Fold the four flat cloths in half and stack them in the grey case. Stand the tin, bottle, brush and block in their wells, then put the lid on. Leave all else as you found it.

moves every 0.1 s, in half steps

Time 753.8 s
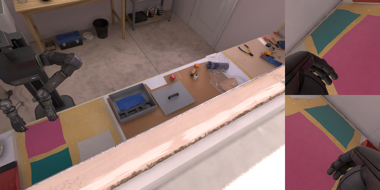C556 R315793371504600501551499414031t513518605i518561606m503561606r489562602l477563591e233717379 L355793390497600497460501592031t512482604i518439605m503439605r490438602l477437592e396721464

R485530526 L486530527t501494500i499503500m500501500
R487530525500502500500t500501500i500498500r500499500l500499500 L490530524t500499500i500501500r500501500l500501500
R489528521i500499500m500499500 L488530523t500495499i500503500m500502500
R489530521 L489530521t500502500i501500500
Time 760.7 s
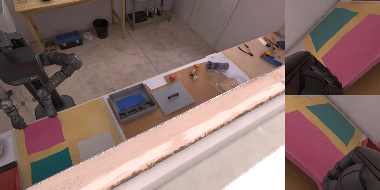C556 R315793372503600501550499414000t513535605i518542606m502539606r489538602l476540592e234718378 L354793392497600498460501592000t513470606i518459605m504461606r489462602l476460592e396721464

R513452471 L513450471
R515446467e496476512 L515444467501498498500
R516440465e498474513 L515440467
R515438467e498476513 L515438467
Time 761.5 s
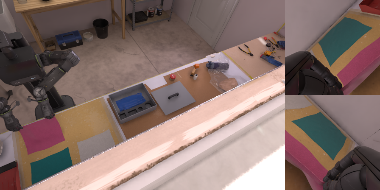C556 R319776361502600501550500414000t513535605i518542606m502539606r489538602l476540592e233711382 L359775381497600499459500591000t513470606i518459605m504461606r489462602l476460592e393714465

R507432477 L509432478
R506432479 L507432481
R507432481 L507432481
R505432482e503482511 L506432483
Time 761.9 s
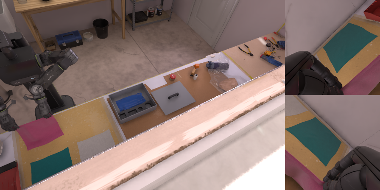C556 R321763357503600501550500414000t513535605i518542606m502539606r489538602l476540592e233708384 L360763377497600499459500591000t513470606i518459605m504461606r489462602l476460592e391711465

R504430484e505482512 L506430483
R504430484e505482512 L504430484
R505430487e508484511 L505430487
R505428487e511486510 L505428487
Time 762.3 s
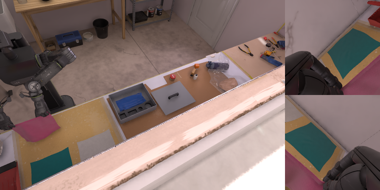C556 R322752354503600501550500414000t513535605i518542606m502539606r489538602l476540592e233705386 L361752374497600499459500591000t513470606i518459605m504461606r489462602l476460592e388708464

R504428488e511486510 L504428488
R502428487e511486510 L504428488
R501428489e512484511 L503430490
R499432493 L499432493500500500500e474474494
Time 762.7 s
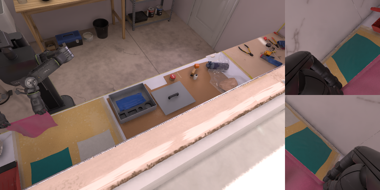C556 R323742352503600501550500414000t513535605i518542606m502539606r489538602l476540592e235702388 L362741372497600499459500591000t513470606i518459605m504461606r489462602l476460592e385705464

R500440496 L500440496e471468496
R499446497 L499446497e471470499
R499456497 L498456499e479478498
R498466499 L500466500
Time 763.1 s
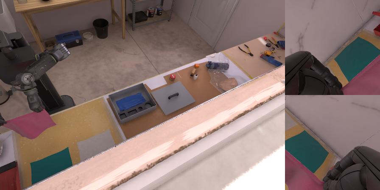C556 R323732351503600501550500414000t513535605i518542606m502539606r489538602l476540592e237700389 L362732371497600499459500591000t513470606i518459605m504461606r489462602l476460592e381700464

R500478500e507490508 L500476500
R499488502e505492507
hold
R496496503
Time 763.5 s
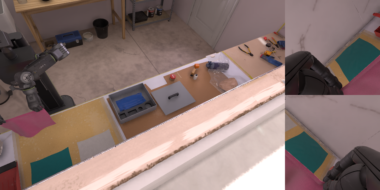C556 R323730351503600501550500414000t513535605i518542606m502539606r489538602l476540592e237699390 L362729371497600499459500591000t513470606i518459605m504461606r489462602l476460592e380699463

hold
hold
hold
hold
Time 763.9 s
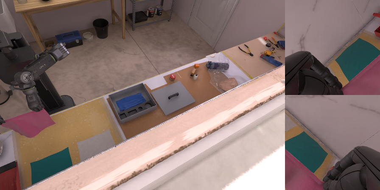C556 R323730351503600501550500414000t513535605i518542606m502539606r489538602l476540592e237699391 L362729371497600499459500591000t513470606i518459605m504461606r489462602l476460592e380699463

hold
hold
hold
B500501500
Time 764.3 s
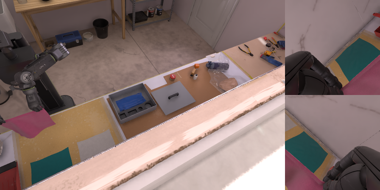C556 R323730351503600501550500414000t513535605i518542606m502539606r489538602l476540592e237699391 L362729371497600499459500591000t513470606i518459605m504461606r489462602l476460592e380699463

B500504500
B501510500
R503498504 B502517501
B502524501
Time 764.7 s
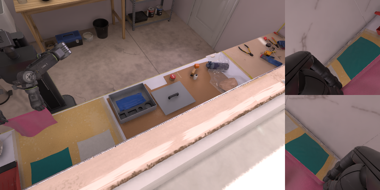C556 R326730352503600501550500414000t513535605i518542606m502539606r489538602l476540592e241699392 L365729372497600499459500591000t513470606i518459605m504461606r489462602l476460592e384699465

B502529501
B503535501
B503540502
B503545502
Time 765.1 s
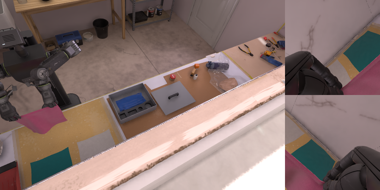C556 R341730358503600501551500414000t513535605i518542606m502539606r489538602l476540592e255699398 L380729378497600499459500591000t513470606i518459605m504461606r489462602l476460592e398699471

B504550502
B505554502
B505558502
B505562502
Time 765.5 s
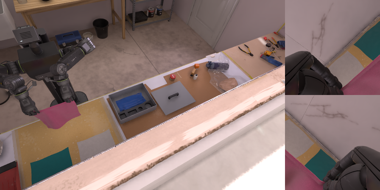C556 R367730369503600501551500414000t513535605i518542606m502539606r489538602l476540592e278699406 L406729389497600499458500591000t513470606i518459605m504461606r489462602l476460592e420699481

B505564502
B505566503
B505568503
B505570502
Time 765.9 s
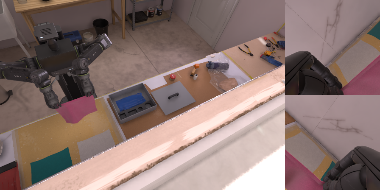C556 R395730381503600501552500415000t513535605i518542606m502539606r489538602l476540592e305699418 L434729402497600499457500590000t513470606i518459605m504461606r489462602l476460592e447699493

B506571502
B506571503
B505570503
B505569503
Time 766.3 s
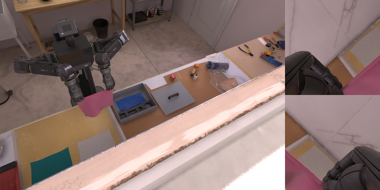C556 R425730394502600501553500415000t513535605i518542606m502539606r489538602l476540592e334699430 L464730415497600499457500590000t513470606i518459605m504461606r489462602l476460592e475699507

B505568502
B505565502
B505563503
B505560503
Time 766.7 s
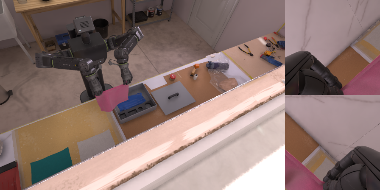C556 R449729405502600501553500415000t513535605i518542606m502539606r489538602l476540592e362699442 L487729426497600499456500590000t513470606i518459605m504461606r489462602l476460592e502699519

B505556502
B504552502
B504547502
B503542501
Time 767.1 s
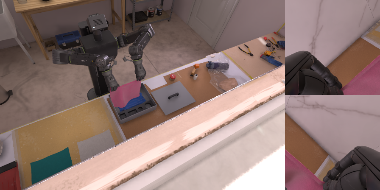C556 R471730415502600501554500416000t513535605i518542606m502539606r489538602l476540592e383699451 L510730437497600499455500590000t513470606i518459605m504461606r489462602l476460592e523699529

B503537501
B503532501
B502526501
B501520501
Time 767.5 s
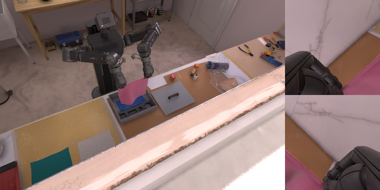C556 R486730421502600501554500416000t513535605i518542606m502539606r489538602l476540592e397699457 L524730443497600499455500589000t513470606i518459605m504461606r489462602l476460592e536699536

B501514501
B501508500
hold
hold
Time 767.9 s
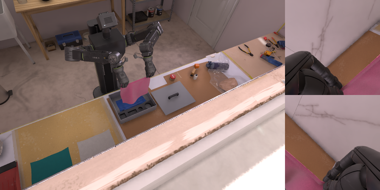C556 R488729423502600501554500416000t513535605i518542606m502539606r489538602l476540592e401699459 L527729445497600499455500589000t513470606i518459605m504461606r489462602l476460592e540699538

hold
hold
hold
hold
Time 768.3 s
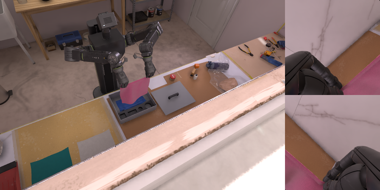C556 R488730423503600501554500416000t513535605i518542606m502539606r489538602l476540592e401699459 L526729444497600499455500589000t513470606i518459605m504461606r489462602l476460592e540699538

hold
hold
hold
hold
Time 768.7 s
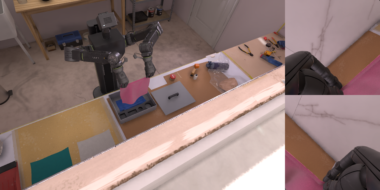C556 R488730422503600501554500416000t513535605i518542606m502539606r489538602l476540592e401699459 L526729444497600499455500589000t513470606i518459605m504461606r489462602l476460592e540699538

hold
hold
hold
hold
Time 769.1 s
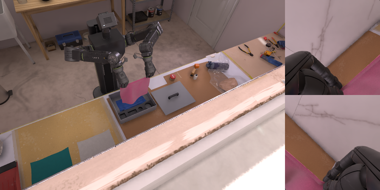C556 R488730423503600501554500416000t513535605i518542606m502539606r489538602l476540592e401699458 L526729444497600499455500589000t513470606i518459605m504461606r489462602l476460592e540699538

hold
hold
R498502499 L498500499
R496504495 L498504495
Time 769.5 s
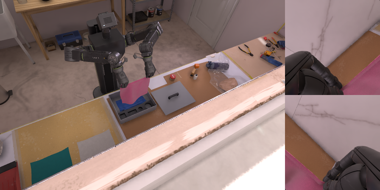C556 R488730422502600501554500416000t513535605i518542606m502539606r489538602l476540592e401699458 L526730444497600499455500589000t513470606i518459605m504461606r489462602l476460592e540699537

R495508493500502500500 L498506492500502500500
R496510491 L500508488
R495514488500504500500 L499512486
R496516486 L499516486500504500500
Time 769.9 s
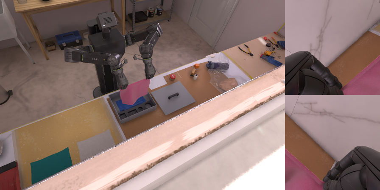C556 R487732420503600501553500415000t513535605i518542606m502539606r489538602l476540592e400699458 L526731442497600499456500590000t513470606i518459605m504461606r489462602l476460592e540700536

R496518486 L498518483
R495522485500502500500 L498520483498504499500
R495526485500504500500 L498522483
R495528488 L500526484498502499500
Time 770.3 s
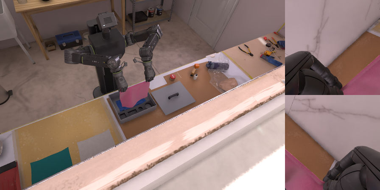C556 R487735418503600501552500414000t513535605i518542606m502539606r489538602l476540592e400701456 L526734439497600499458500591000t513470606i518459605m504461606r489462602l476460592e540701533

R496530491 L500530488500502500500
R498534495 L500534491
R497538498 L499538497500502500500
R496542502e497510494 L499540502
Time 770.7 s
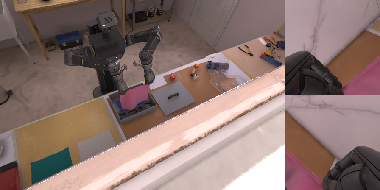C556 R487742416502600501551500414000t513535605i518542606m502539606r489538602l476540592e400703455 L526741437497600499459500591000t513470606i518459605m504461606r489462602l476460592e540704531

R497540505 L497540505e509508500
R496536507 L498540508e508508502
R493532512 L496534511
R490528517501500498500 L493530517
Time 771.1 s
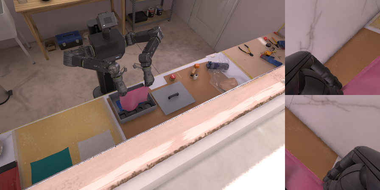C556 R486747417503600501551500414000t513535605i518542606m502539606r489538602l476540592e399704454 L526747437497600499459500591000t513470606i518459605m504461606r489462602l476460592e542705532

R485524526 L487526523
R482522531 L485522531
R479520537 L482520536
R480518539 L480520539
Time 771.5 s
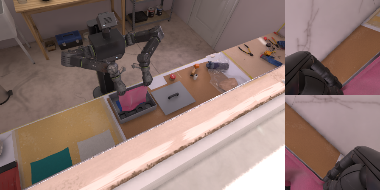C556 R484752422504600502551499414000t513535605i518542606m502539606r489538602l476540592e395704454 L523751442497600498459500591000t513470606i518459605m504461606r489462602l476460592e544705535

R481518538 L480520539
R482520536 L481520538
R483520534 L483520534e506496517
R483518534e488494505 L483520534e505494516
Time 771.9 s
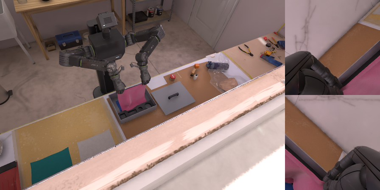C556 R481755428504600502551500414000t513535605i518542606m502539606r489538602l476540592e392704454 L520755448497600498459500591000t513470606i518459605m504461606r489462602l476460592e545705538

R481518533 L483518534
R481518533 L482518536
R481520533 L483520534
R483520534 L483520534
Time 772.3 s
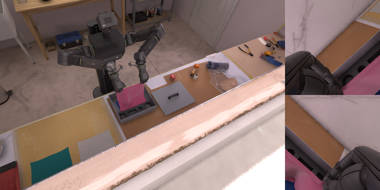C556 R478759433504600502551499414000t513535605i518542606m502539606r489538602l476540592e389704455 L517758453497600498459500591000t513470606i518459605m504461606r489462602l476460592e546704541

R482518536 L482518536
R481518538 L481518538
R480518539 L480518539
R479520537 L481518538
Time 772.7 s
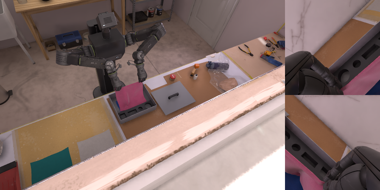C556 R475762439504600502551500414000t513535605i518542606m502539606r489538602l476540592e387704456 L514761459497600498459501591000t513470606i518459605m504461606r489462602l476460592e548704543

R482520531 L483520534
R485522526 L486524529e502500508
R490526522e502500501 L489528524e501502503
R491532516 L492532518e503504499
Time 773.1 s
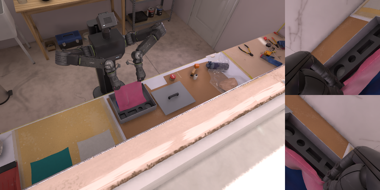C556 R473766443504600502551500414000t513535605i518542606m502539606r489538602l476540592e385704456 L512766463497600498459500591000t513470606i518459605m504461606r489462602l476460592e548704545

R493536512 L495536513e504508493
R495540509 L497540510
R497540505 L497540505
R498538503 L498538503
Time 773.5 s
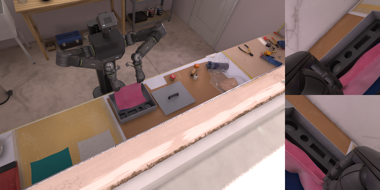C556 R472772444503600502551500414000t513535605i518542606m502539606r489538602l476540592e386705454 L512771465497600499459500591000t513470606i518459605m504461606r489462602l476460592e549705544

R499532502 L499534502
R500530500 L500530500
R501526498 L501526498
R502524497 L502524497
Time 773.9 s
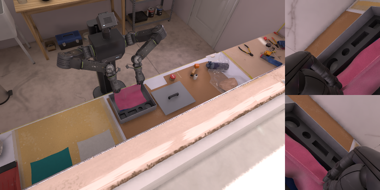C556 R473778444503600502551500414000t513535605i518542606m502539606r489538602l476540592e388708453 L512777464497600499459500591000t513470606i518459605m504461606r489462602l476460592e550708542

R500520496 L502520497
R501516494 L502516497
R500512496 L502512497
R501510498 L502510497
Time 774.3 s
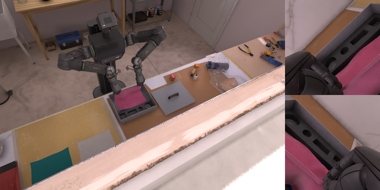C556 R473780443503600502551500414000t513535605i518542606m502539606r489538602l476540592e389709451 L512780463497600499459500591000t513470606i518459605m504461606r489462602l476460592e550709540

hold
hold
L501500503
hold
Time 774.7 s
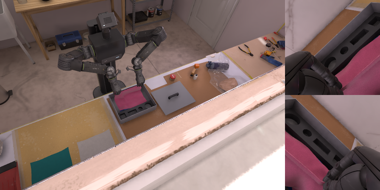C556 R473781443503600502551500414000t513535605i518542606m502539606r489538602l476540592e389710451 L512781463497600499459500591000t513470606i518459605m504461606r489462602l476460592e550710539

hold
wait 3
R501500498 L501500498
R503502495 L503500495
R504504489 L506502490
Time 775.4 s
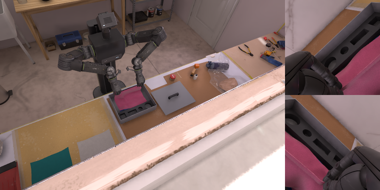C556 R474781442503600502551500414000t513535605i518542606m502539606r489538602l476540592e390710451 L513781463497600499459500591000t513470606i518459605m504461606r489462602l476460592e550710539

R506506485499500502500 L508504486
R509508480e515502497 L510508483499500502500e498504487
R511510476 L513512477
R512512475 L514514476
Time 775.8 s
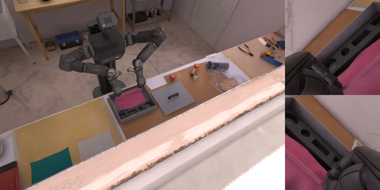C556 R475783439503600502551500414000t513535605i518542606m502539606r489538602l476540592e391710450 L514782459496600499459500591000t513470606i518459605m504461606r489462602l476460592e550711538

R513514473 L515516474
R513516473 L515516474
R513518473 L515516474
R513518473e514524487 L513518473
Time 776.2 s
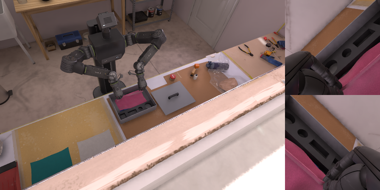C556 R477785435502600502551500414000t513535605i518542606m502539606r489538602l476540592e394713449 L516785455496600499459500591000t513470606i518459605m504461606r489462602l476460592e550713535

R512520475e510536483 L513520473
R512522475e510536483 L514522476
R512524475 L514522476
R511524476 L513524477
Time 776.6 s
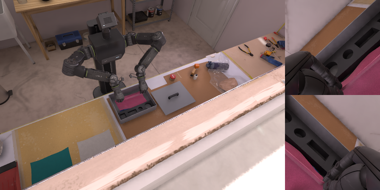C556 R480789430502600502551500414000t513535605i518542606m502539606r489538602l476540592e396718446 L519789450496600499459500591000t513470606i518459605m504461606r489462602l476460592e549716532

R511524476 L513524477
R510524478 L512526479
R510524478 L512526479
R510526478 L512526479
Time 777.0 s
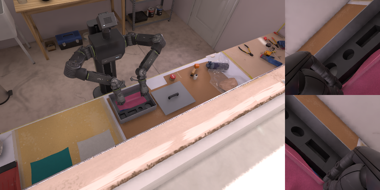C556 R482793426502600502551500414000t513535605i518542606m502539606r489538602l476540592e398721445 L521793446496600499459500591000t513470606i518459605m504461606r489462602l476460592e549719528

R512526479 L512526479e505536482
R511526481 L511526481e506536485
R508524482 L510526483
R507522483 L509522484
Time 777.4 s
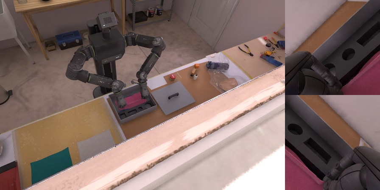C556 R484798422502600502551500414000t513535605i518542606m502539606r489538602l476540592e400724444 L523798442496600499459500591000t513470606i518459605m504461606r489462602l476460592e550724526

R505520487 L507520488
R505514491 L505514491
R503512495 L503510495
L504506498
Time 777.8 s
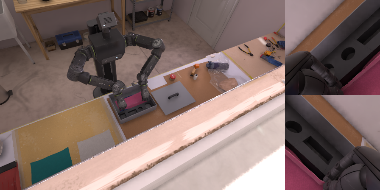C556 R485801420502600502551500414000t513535605i518542606m502539606r489538602l476540592e402726443 L524801440496600498459500591000t513470606i518459605m504461606r489462602l476460592e549726524

hold
hold
hold
R498498503500502500500t504529484m502491495 L498498503m501509495
R497498505501502498500t502520490i498491496m501498497r500505501l499505501 L497500505501500498500t503474489i499509496m500502497r499495501l499496501
